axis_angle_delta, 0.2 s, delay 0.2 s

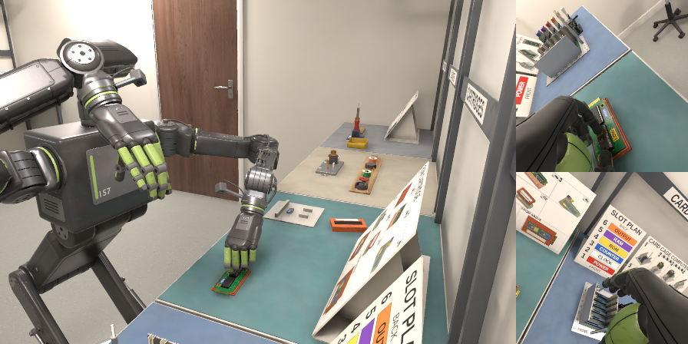R 401 -169 307, 0 0 -100, 100 0 0, 96, tips 15 -12 123, 21 106 124, 4 106 125, -13 107 122, -28 104 102. L 437 65 16, 0 -1 -100, -21 98 -1, 12, tips 17 -28 109, 17 -67 110, 6 -43 74, -10 -40 66, -21 -39 60. Base. Camera 908 -569 538, -52 79 -33, 84 55 1

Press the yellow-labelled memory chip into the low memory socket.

right position: 0.0 0.0 0.0
left position: -0.2 0.2 1.7; rotation: 0.88 0.46 -0.05 0.4; gripper: 1.1; thumb: 0.1 -0.2 -0.2; index: -0.1 -0.2 0.1; middle: 0.0 0.0 0.0; ring: 0.0 0.0 0.0; little: 0.0 0.0 0.0
base: 0.0 0.0 0.0
